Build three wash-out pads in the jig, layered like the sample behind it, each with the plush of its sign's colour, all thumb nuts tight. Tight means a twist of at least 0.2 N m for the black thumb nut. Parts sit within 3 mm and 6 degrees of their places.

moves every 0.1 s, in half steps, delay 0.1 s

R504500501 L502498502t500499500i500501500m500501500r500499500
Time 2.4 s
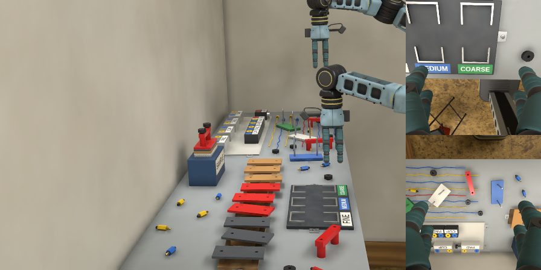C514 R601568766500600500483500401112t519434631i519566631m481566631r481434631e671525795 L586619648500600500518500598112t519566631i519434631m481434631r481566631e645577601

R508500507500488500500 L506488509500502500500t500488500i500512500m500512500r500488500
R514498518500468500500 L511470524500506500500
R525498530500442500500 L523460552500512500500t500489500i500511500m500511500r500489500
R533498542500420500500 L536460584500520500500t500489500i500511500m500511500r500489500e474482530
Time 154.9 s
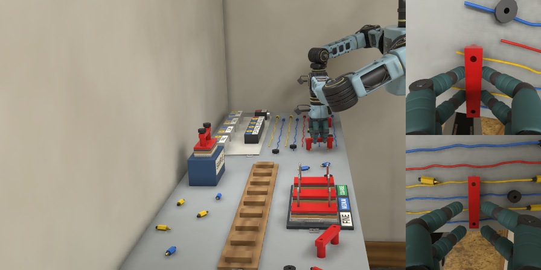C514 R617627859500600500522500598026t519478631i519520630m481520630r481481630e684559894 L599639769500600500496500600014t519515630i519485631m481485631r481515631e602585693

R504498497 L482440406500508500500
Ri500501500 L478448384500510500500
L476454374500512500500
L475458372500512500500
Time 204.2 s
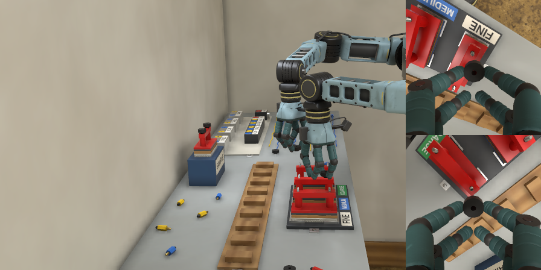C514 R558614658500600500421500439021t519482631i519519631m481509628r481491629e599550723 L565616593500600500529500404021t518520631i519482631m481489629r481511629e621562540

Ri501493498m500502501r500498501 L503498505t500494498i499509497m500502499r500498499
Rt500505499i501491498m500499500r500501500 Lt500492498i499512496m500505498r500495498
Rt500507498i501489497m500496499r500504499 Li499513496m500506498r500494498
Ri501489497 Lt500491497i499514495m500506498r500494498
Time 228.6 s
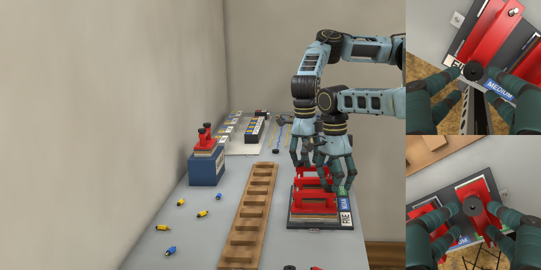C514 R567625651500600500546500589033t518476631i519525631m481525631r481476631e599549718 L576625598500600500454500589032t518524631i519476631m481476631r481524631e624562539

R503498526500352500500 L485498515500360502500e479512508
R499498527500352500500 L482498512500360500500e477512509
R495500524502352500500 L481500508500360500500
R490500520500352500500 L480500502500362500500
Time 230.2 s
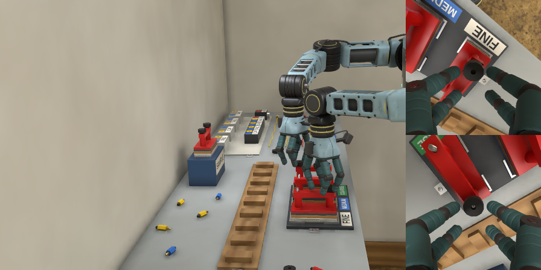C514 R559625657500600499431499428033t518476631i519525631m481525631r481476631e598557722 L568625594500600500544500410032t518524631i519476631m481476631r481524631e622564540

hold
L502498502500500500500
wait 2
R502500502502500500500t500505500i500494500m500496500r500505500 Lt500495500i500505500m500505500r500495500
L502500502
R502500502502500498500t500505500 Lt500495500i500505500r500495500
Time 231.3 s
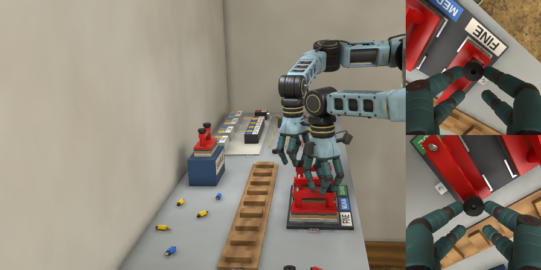C514 R559625657501600500431501428024t518480631i519521631m481520631r481482631e598557721 L568625594500600500545500411022t518519631i519481631m481482630r481518631e622564540

R516500509500596502500t500522490i500469485m500473486r500528485e502486512 L499500516500590500500t500478489i500532482m500523486r500476486
R520500510500632502500t500525487i500464480m500468482r500533481 L501498522500624500500t500480492i500529486m500515493r500485493e483508508
R524498507500644500500t500521490i500470484m500481489r500519489 L503498526500636500500t500483494i500526488m500511495r500488495
R525498503500646500500t500517493i500473488m500489495r500511495 L509498523500640500500t500484494i500525489m500510495r500490495
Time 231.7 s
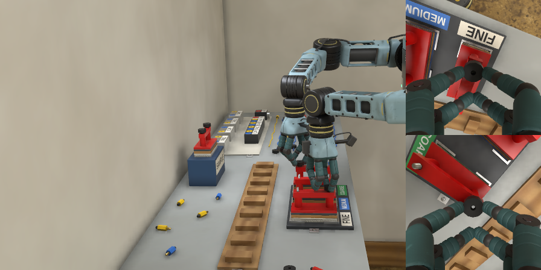C514 R561625658500600501407500464019t518483630i519518630m481506626r481496625e598555723 L568625596500600500504500400018t518517630i519482630m481495626r481505626e620566540

R526498499500648500500t500516494i500476489m500491496r500509496 L513498522500640500500t500486495i500522491m500508496r500492496
R523498493500648502500t500515494i500477490m500492496r500508496 L516498519500640500500t500488496i500518493m500505498r500496498
R522498489500648502500t500514495i500478491m500493497r500507497 L520498516500638500500t500490497i500515494m500502499r500498499
R517498484498648502500t500513495i500480492m500495497r500505497 L523498512500638500500t500491498i500513496m500501500r500500499
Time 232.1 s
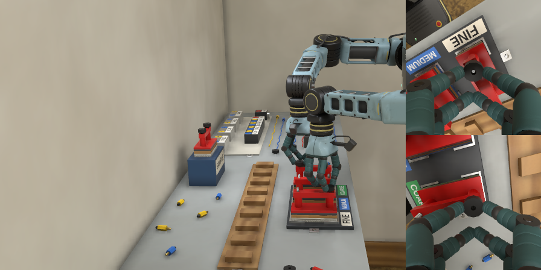C514 R565625657500600501413500549019t518482630i519518630m481507626r481495626e599553724 L569625599500600500429500430019t518518630i519482631m481494627r481506627e618566541

R515498483498648500500t501512496i500481493m500496498r500504498 L524500507500638500500t500492498i500512496m500499500r500501500
R508498480498648500500t501511496i500482493m500497498r500503498 L525500503500640500500t500493498i500510497m500498501r500502501
R504498479500648500500i500483494m500497499r500502499 L524500499500640500500t500494498i500509497m500497501r500503501
R498498480500648500500t500510496m500498499 L523500493500640500500t500495499i500508498m500496502r500504502
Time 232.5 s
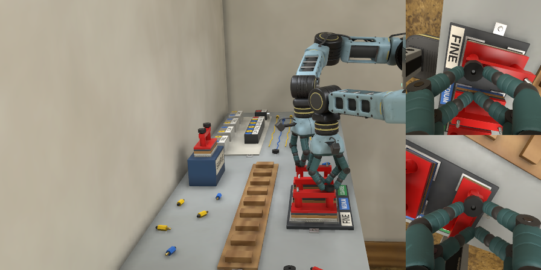C514 R567625654500600500483500598020t518482630i519518631m481508626r481495626e599551721 L572625601500600500400500505020t518518631i519482631m481492627r481508627e620566541

R494498481500648502500t500511496m500497499 L520500490500640500500i500507498m500496502
R488498484500648502500 L518500486500640498500m500497501
R485500487500648502500e504490469 L515500483500640498500
R483500489500646502500 L510500481500638498500t500496499i500506499m500498501r500502501
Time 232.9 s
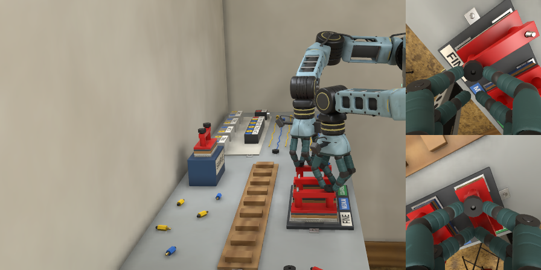C514 R566625650500600500565499576020t518482630i519518631m481508627r481495626e599550717 L576625599500600500437500578021t518518631i519481631m481489629r481511629e623563539

R480498494500646502500 L506500480502638500500t500497499i500505499m500497501r500503501
R480498500500646502500 L500500480500640500500
R478498505498648500500 L496500480500640500500r500503500
R480498510500648502500 L492500481500640500500
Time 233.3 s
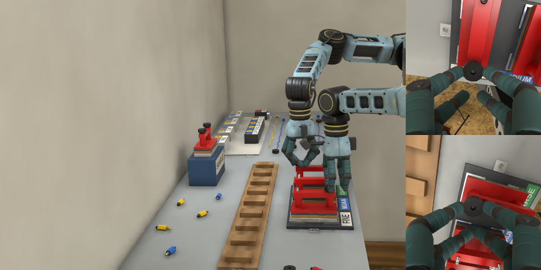C514 R563626649500600501600500498020t518482630i519518631m481508627r481495626e599549712 L577625595500600500515500599021t518518631i519481631m481486630r481513630e626561538

R482498514500648502500 L488500484500640500500t500496499i500508498m500501500r500499500
R486498519500648502500 L485500487500640500500t500494498i500511496m500505498r500495498
R490498520500646502500 L482500492500640500500t500492497i500514495m500507497r500492497
R495498524500646500500 L481500496500640500500i500513496r500494498
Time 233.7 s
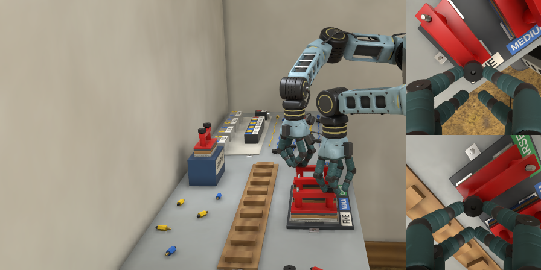C514 R559626650500600501562500421020t518482630i519518631m481508627r481495626e600547711 L575626592500600500584500555021t519518631i519481631m481487630r481513630e627560538

R499498525500638500500 L480500500500640500500t500493498i500511496m500503499r500497499
R502498518500600500500 L481500506500640500500
L482500510500632500500m500499500r500501500
L488500509500592500500i500510497m500498501r500502501
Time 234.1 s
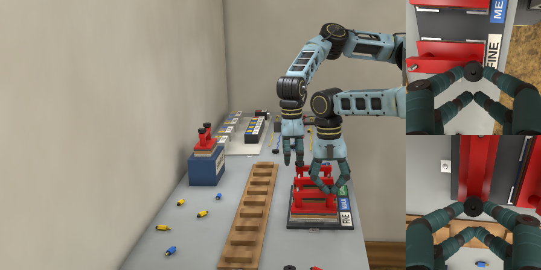C514 R558626654501600500486500401020t518482630i519518631m481508627r481495626e600544713 L571626591500600500597500475020t519518631i519482631m481492628r481508627e625561538

L495498505500548500500t500494498i500509497
Lm500498501r500502501
hold
hold
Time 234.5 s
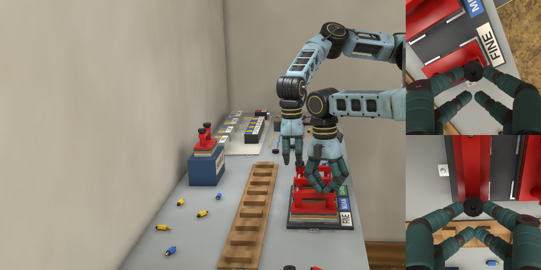C514 R558626654501600500479501402020t518482630i519518631m481508627r481495626e600544713 L569626592501600500579500438020t519518631i519482631m481490628r481509628e624563539

hold
Lt500493498i500510496m500501499r500499499
Rt500506498i501491497m500499499r500501499 Lt500496499i500505499m500501500r500499500
Rt500501500i500499500m500501500r500501500 Lt500501500i500499500m500500501r500500501
Rt500498500i500502500m500502500r500498500 Lt500502500i500498500m500497500r500503500
Rt500496500i500504500m500504501r500496501 Lt500504500i500496500m500495500r500505500
R502498502t500494500i500506500m500509502r500489502 Lt500506500i500494500m500490501r500510501
Rt500494500m500511503r500486503 L502498502t500506500i500496500m500489502r500511502
Rt500498500i500503500m500511503r500487503 Lt500502500m500491502r500510502
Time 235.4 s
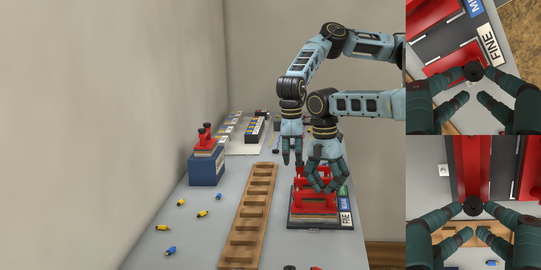C514 R558626654501600500480501402028t518478631i519522631m481512627r481491627e600544712 L569626592501600500579500438028t519522631i519478631m481486629r481514629e624563539

Rm500508502r500490503 Li500499500m500493502
Rm500506501 Lm500496501r500504501
R503496504m500504501r500496501 L502496502
R504496497500476500500 L506496501498476500500
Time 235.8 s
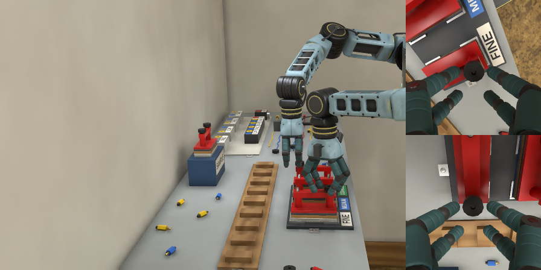C514 R558625654501600500480501402033t518475631i519525631m481522630r481478630e600544712 L569625592501600500579500438033t519525631i519476631m481477631r481523631e624563539

R502496491500430500500 L514496497498432500500
R505500483500388500500 L520498496498390500500r500501500
R508500482498366500500 L523498495500368502500
R512500481498360500500 L524498499500362502500
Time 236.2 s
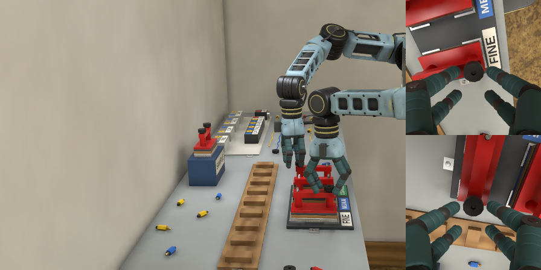C514 R558625653501600501512501401033t518476631i519525631m481524631r481476631e600545712 L571625592501600500594499466033t519525631i519476631m481476631r481524631e625562539

R515498485500358500500 L524498505500362500500
R520498488500358500500 L522498510500362500500
R522498489500358500500 L521500514500362500500
R523500495500358500500 L518500517500362500500
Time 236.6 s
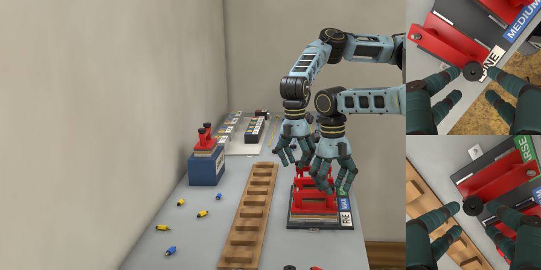C514 R560625649500600501582500443033t518476631i519525631m481524631r481476631e600548712 L574625592500600500589500546033t519525631i519476631m481476631r481525631e627560538

R525500501500358500500 L514498519500362500500
R526500505500358500500 L511498522500360500500
R524498509500358498500 L507498523500360500500
R521498514500358498500 L501500524500360500500
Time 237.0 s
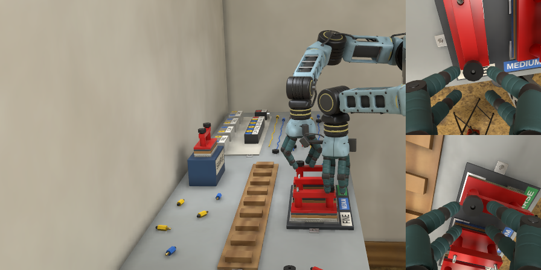C514 R564625649500600501597500525033t518476631i519525631m481524631r481476631e599550714 L577625595500600500526500597033t519524631i519475631m481476631r481525631e627560538

R518498517500358498500 L497500523500362500500
R515500521500358500500 L492500522500362500500
R511500522500358500500 L490498519498362500500
R507498525500358500500 L485498515498362500500
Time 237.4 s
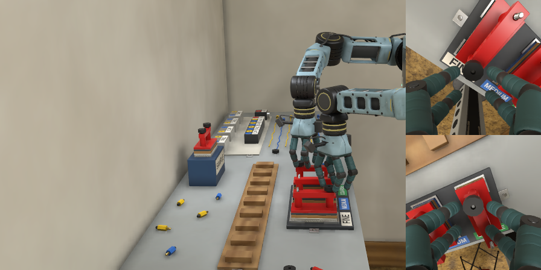C514 R567625651500600501545499589033t518476631i519525631m481524631r481476631e599551718 L576625599500600500446500584033t519524631i519475631m481476631r481525631e624564539

R501498524500358498500 L482498512498362500500
R497498523500358498500e500506518 L481498508500360500500e481512508
R492500522500358498500e501504516 L480498504500360500500
R488500519500358500500 L481498498500360500500
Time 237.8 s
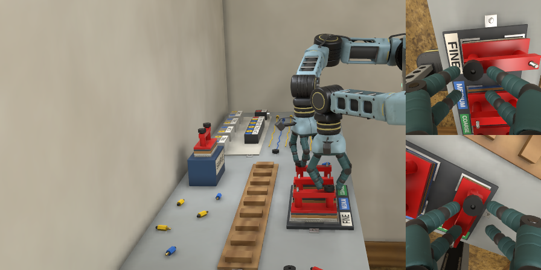C514 R567625655500600500463500593033t518476631i519525631m481525631r481476631e599553723 L573625601500600500401500517033t519524631i519475631m481476631r481525631e620567541

R485498515500358500500 L483498495500362500500
R482498512500358500500 L483498489498362500500
R481498508500358498500 L487500486498362500500
R480500502500358498500 L490500484498362500500
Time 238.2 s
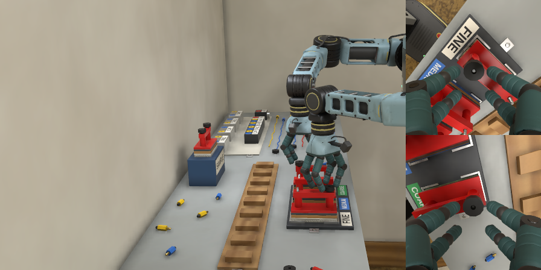C514 R564625658500600500406500533033t518476631i519525631m481525631r481476631e599554724 L569625600501600500421501439033t519524631i519475631m481476631r481525631e619568541

R481500496500356500500 L494498481500362502500
R485500495500382500500 L497498484500386502500
R493498497500428500500 L500498490500430500500
hold
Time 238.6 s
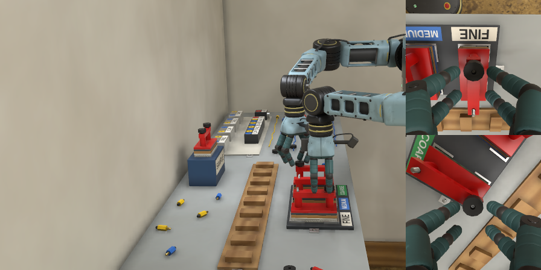C514 R560625657500600501412501453033t518476631i519525631m481525631r481476631e598556723 L567625596500600500489500401033t519524631i519475631m481476631r481525631e620567541

hold
hold
hold
R502500502498500502500t500511500i500488500m500489500r500511500 L502498502498500502500t500489500i500511500m500511500r500488500
Lt500493498i500511497m500511497r500490497
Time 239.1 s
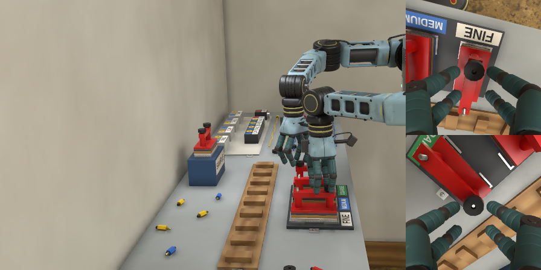C514 R560625657501600501418501442033t518476631i519525631m481524631r481476631e598557722 L567625596501600500502500400033t519524631i519475631m481476631r481525631e620567541

Rt500503500i500496499m500496499r500504499 Lt500496500i500504500m500504500r500497500
Rt500509496i500483493m500485494r500515494 L502500502t500501500m500505500r500496500
R502502502t500520490i500468482m500472484r500527484
Rt500527485i500460474m500464476r500535477 L502500502r500497501
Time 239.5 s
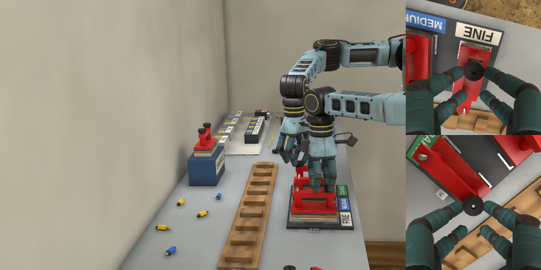C514 R560625657500600500418500442022t518481631i519519631m481516630r481485630e598557723 L567625596500600499502499400023t519520631i519481631m481484630r481518630e620567541

R502500502t500525486i500462475m500474482r500525482 Lt500496499i500505499m500504499r500497499
R503500504500508500500t500527486i500460474m500474482r500525483 L503500504500508500500t500485494i500522491m500519491r500481491
R509500504500548500500 L504500509500548500500t500475488i500536480m500532479r500468480
R516500507500594500500 L506498517500594500500t500472485i500540474m500534475r500466476
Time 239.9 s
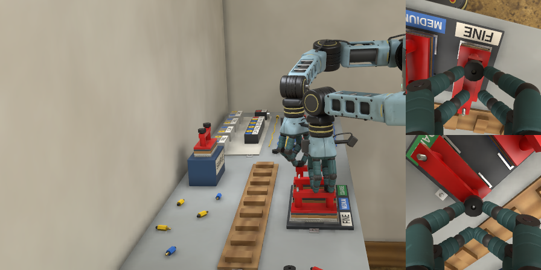C514 R560626657500600500418500443018t518483629i519517630m481505625r481495625e598557723 L567625596500600499501499400021t519519631i519482631m481490630r481512630e620567541

R522500508498630500500 L509498523500628500500m500528479r500472480
R526500505498642500500e502482510 L513498522500642500500t500473486i500540473m500528479
R524500499498646500500e500484502 L518498519500644500500r500472480e495498503
R523498493500646500500 L521498514498644500500
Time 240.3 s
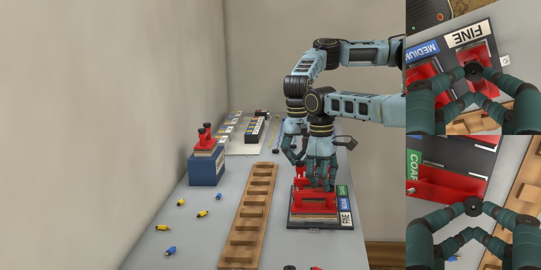C514 R563626658499600499400499504018t518483629i519517630m481505626r481495626e598555725 L568626599500600500441500419018t519517630i519483631m481496627r481506627e619568541

R520498490500648498500 L522498510498644500500
R518498486500648500500 L524498507498644500500
R513498483498648500500 L525498501500644500500
R510498480498646500500 L524498497500644500500
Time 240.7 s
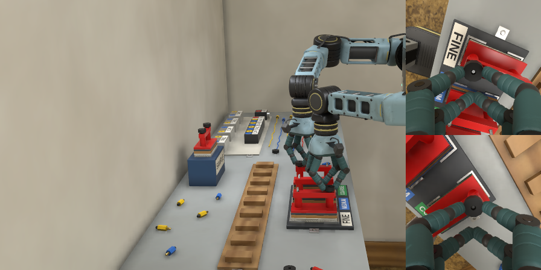C514 R566626656500600500439500579018t518483629i519517630m481505626r481495626e599553724 L572626601499600500400499492018t519517630i519483631m481496627r481506627e619567541

R504498479498646500500 L523498491500644500500
R500498480498646500500 L520498488498646500500
R494498481498646500500e502488471 L517496484498646500500
R490498484498646500500 L513496483498644500500
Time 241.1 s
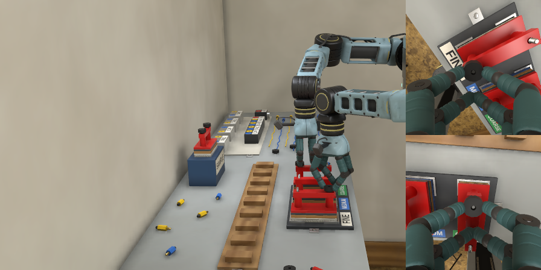C514 R567626652500600500521500598018t518483629i519517630m481505626r481495626e599552720 L575626599499600500429500571018t519517630i519483631m481496627r481506627e623564539

R485498487498646500500 L508496480500644500500
R483498489498646500500 L502498479500644500500
R480498494498646500500 L498498480500646500500
R479498498498646500500 L494496483498642500500
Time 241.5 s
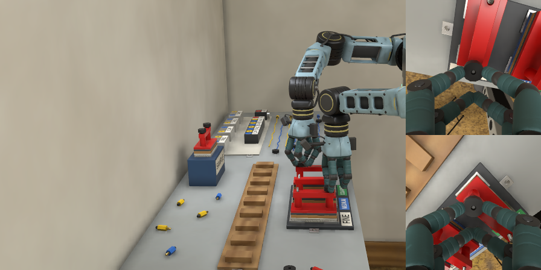C514 R565626649500600500589500546018t518483629i519517630m481505626r481495626e599550715 L577626595500600500508500600018t519517630i519483631m481496627r481506627e626561538

R478498505500646500500 L493496487498620500500
R479498508500642500500 L492498491500592500500
R484498512500622502500 L495498497500556500500
R490498510500594502500
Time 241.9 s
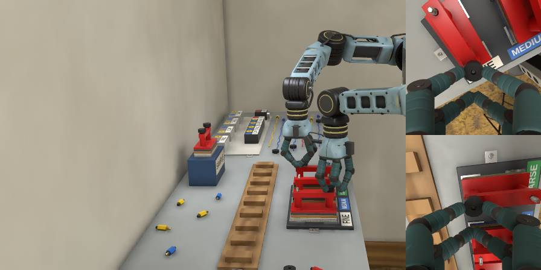C514 R561626649500600500593500462018t518483629i519518630m481505626r481495626e599550713 L575626592499600500573501568018t519517630i519483631m481496627r481506627e627560538

R495498507500556502500
R499498504 L502496502
hold
hold
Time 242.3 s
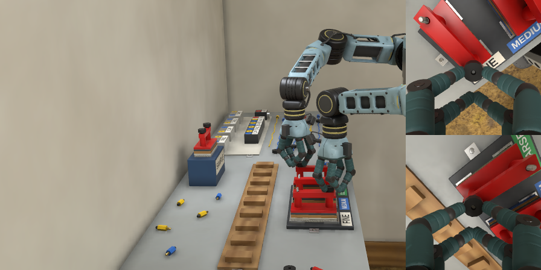C514 R559626650500600500569500427018t518483629i519518630m481505626r481495626e599549712 L575626592499600500580501559018t519517630i519483631m481496627r481506627e627560538

Rt501526487i499459473r500526482
hold
hold
L503496504
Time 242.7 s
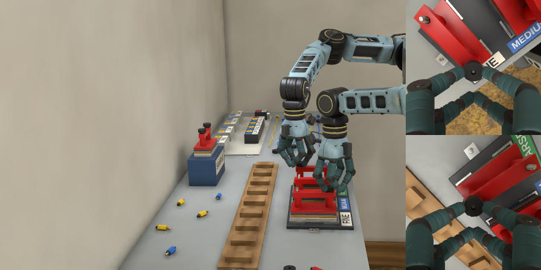C514 R559626650500600500568500427018t518483629i519517630m481505626r481495626e599549712 L575626592499600500580501560018t519517630i519483631m481496627r481506627e628559538

hold
L503496505t499474487i501541472
hold
L503496504
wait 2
R499498506500526500500 L498496500500532500500
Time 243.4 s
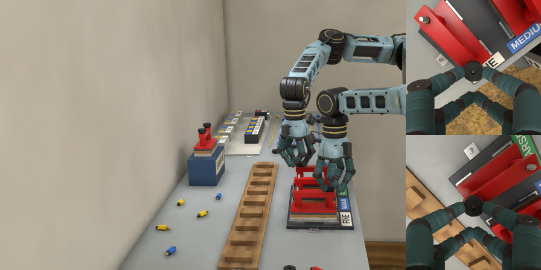C514 R559626650500600500568500427018t518483629i519517630m481505626r481495626e599549712 L575626592499600499580501560018t519517630i519483631m481496627r481506627e627560538

R496498511500552500500 L493496497500564500500
R495498513500572500500 L489496498500588500500
R497498513500576500500 L487496499500594500500
R497498515500574502500 L488496501500588500500
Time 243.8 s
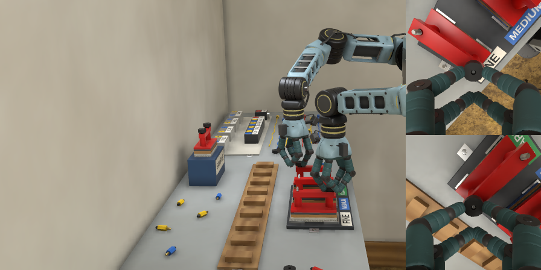C514 R559626651500600500549500413018t518483629i519518630m481505626r481495626e599548713 L574625592499600500594501535018t519517630i519483631m481496627r481506627e627560538

R499498515500568502500 L490498502500576500500
R500498510500548500500 L495498503500550500500
R501498506500526500500 L498498502500526500500
hold
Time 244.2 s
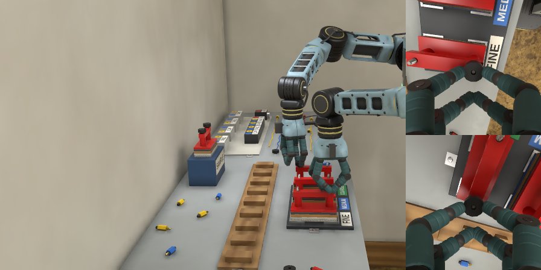C514 R558626653500600500512500401018t518483629i519517630m481505626r481495626e600547713 L572625591499600500599501490018t519517630i519483631m481496627r481506627e626561538

hold
hold
Rt500520491i499467482m500480487r500520487 L501496504500514500500
Rt500507498i500488496m500493497r500507497 L499496504500526500500
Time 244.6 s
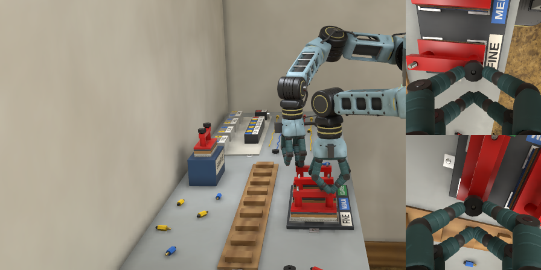C514 R558626653500600500508500400018t518483629i519517630m481505626r481495626e600547713 L572625591499600500599501487018t519517630i519483631m481496627r481506627e626561538

Rt500499500i500501500m500501500r500499500 L495498505500546500500
Rt500497500i500503500m500503500r500497500 L493498506500556500500
Rt500495500i500505500m500505500r500495500 L495498505500546500500
Rt501493501i500506500m500512503r500488503
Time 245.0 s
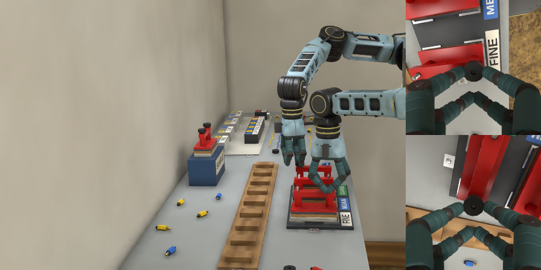C514 R558626653500600500508500400024t518480630i519520631m481508627r481493626e600547713 L570625592499600500593501462018t519517630i519483631m481496627r481506627e625562538

Rm500514504r500486504
R503496504t501498501i500503500m500513504r500487504
R503482504i500501500m500509502r500491502
R503468504
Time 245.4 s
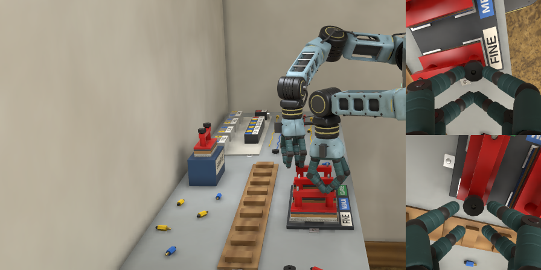C514 R558625653500600500508500400034t519475631i519525631m481521630r481479630e600547713 L570625592499600500590501457018t519517630i519483631m481496627r481506627e625563539

R502458502t500499500m500503500 Lt499474488i501541472
R502460502t500499500r500498500 Li501541472
R502472502 Li501541471
Li501541471
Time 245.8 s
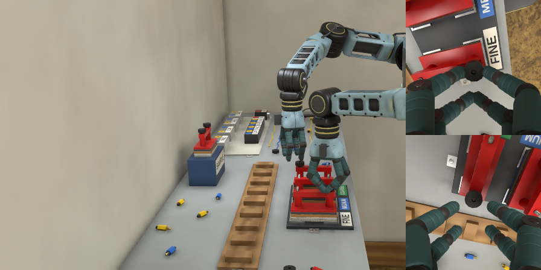C514 R558619653499600500508500400034t519475631i519525631m481524631r481476631e600544714 L570625592499600500590501457018t519518630i519483631m481496627r481506627e625563539

Lt499473487i501541472
Li502541472
Li502541472
R506498507500498500500t500498500i500502500m500503500r500498500 Lt499479491i501533481m500522485r500478486
R512498528500490500500 Lt500493498i501512495m500508496r500492496
R522498557500480500500 Lt500501500i500499500m500499500r500501500
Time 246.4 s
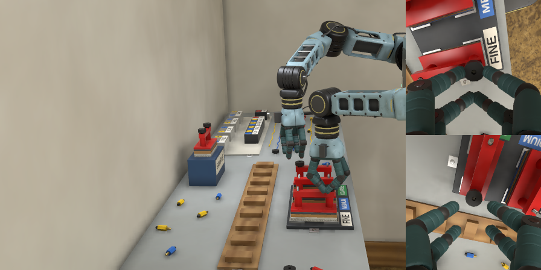C514 R558618653500600500509500400036t519474631i519526631m481526631r481475631e600543714 L570625592499600500590501457019t520518630i519483631m481496627r481506627e625563539

R533498589500468500500 Lt500503500i500497500m500497500r500503500
R542498612500460500500 Lt499505500i500495500m500495500r500505500
R546498623500456500500e526472615 Lt499507500i500493500m500486502r500512502
R549500627500454498500e534476615 Lt499507500m500485503r500514503
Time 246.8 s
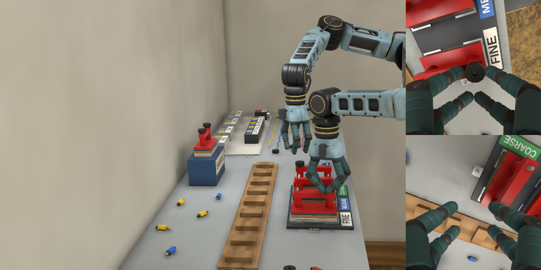C514 R563618668499600500527500404038t519473631i519527631m481527631r481473631e602539728 L570625592499600500590501456027t520523630i519479631m481492627r481510627e625563539

R549500627502452498500 Lt499502500i500497500m500486503r500512503
R549500627502452498500 L502496500m500491502r500508502
R547500629502452500500 L502480500498494500500r500505501
R547500629502452500500 L500464502498486500500m500497501
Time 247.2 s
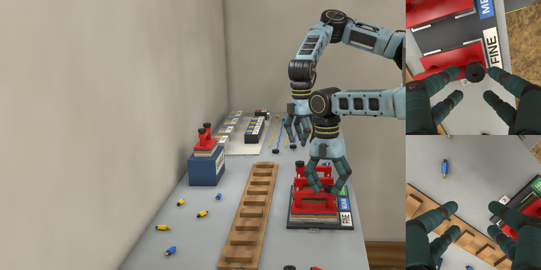C514 R571618690499600499553500415038t519473631i519527631m481527631r481473631e609535748 L570625592499600500590501456035t519526631i519475631m481477630r481522630e625562539

R547500629502452500500 L496456503500466500500
R549500629502454498500 L491462504500450500500
R549500629502454498500 L491474504500446500500
R549500627502454498500 L492486502500456500500
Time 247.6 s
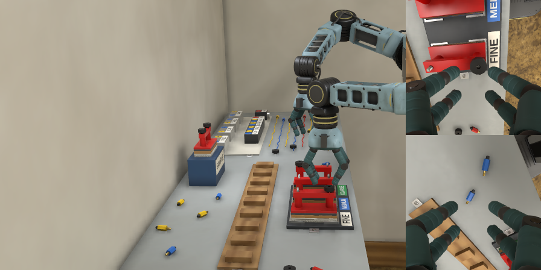C514 R579618712499600499574500433038t519473631i519527631m481527631r481473631e622536767 L569619592499600500597500476035t518526631i519475631m481475631r481524631e624562539

R547500627502452500500e607546580 L496494501500474500500
R547500627502452500500e613560572 L500498500500488500500
R549500629502452500500e617568559
R549502629504452499500
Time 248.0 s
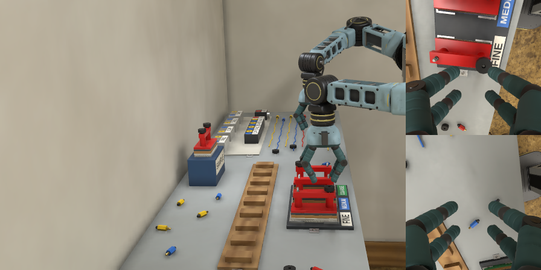C514 R587618733499600498590500457038t519473631i519527631m481527631r481473631e641543782 L568617592500600500600500491035t518526631i519475631m481475631r481524631e623563539

R549502629504452499500 L502500502
R547500627504454499500
R547500627502454500500
R547500629502454500500
